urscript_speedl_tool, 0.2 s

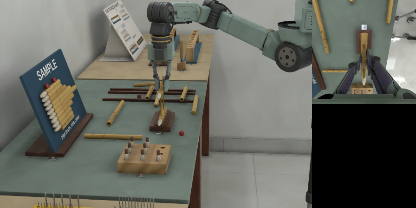R 8 500 1686, 0 100 0, 99 0 -14, 15. Base. Camera 1460, -1 32 95, 100 2 0

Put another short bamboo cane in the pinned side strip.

speedl(in_tool([0.002, -0.001, 0.188, 0.00, 0.00, 0.00]), a=5)
rq_move(254)
set_base([0.000, 0.000, 0.00])
